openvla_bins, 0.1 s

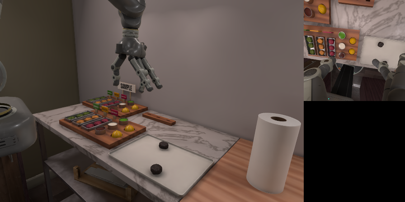R -92 -68 772, -8 95 30, 81 23 -54, 109, tips 0 -67 176, 30 125 157, 0 65 178, -30 125 157. Base. Camera 392, 3 -96 -28

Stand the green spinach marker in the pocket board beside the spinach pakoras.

134 128 121 128 117 122 184 128 128 128 128 128 128 128 128 128 128 128 128 128 128 128
